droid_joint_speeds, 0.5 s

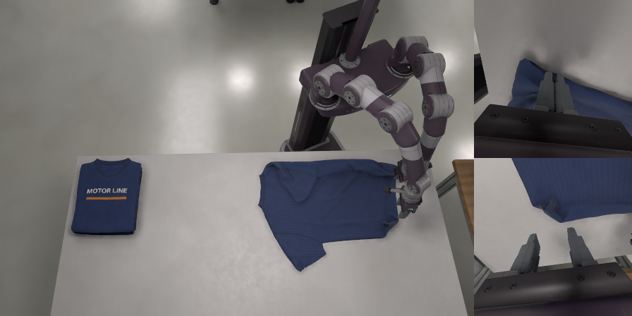R joints -11 57 10 72 -2 34 -47, 580 -88 177, 14 1 -99, -86 50 -11, 47. L joints -20 63 24 74 -1 28 -93, 419 59 39, -16 7 -98, 90 -40 -18, 6. Torso joints 839. Base. Camera 772 -895 1732, -40 17 -90, 41 91 -1

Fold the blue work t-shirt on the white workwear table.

[0.27, -0.01, 0.18, 0.09, 0.83, -0.29, -1.05, 0.53, 0.00, 0.00, 0.00, 0.00, 0.00, 0.00, 0.00, 0.95, 0.000, 0.000, 0.000, 0.000]
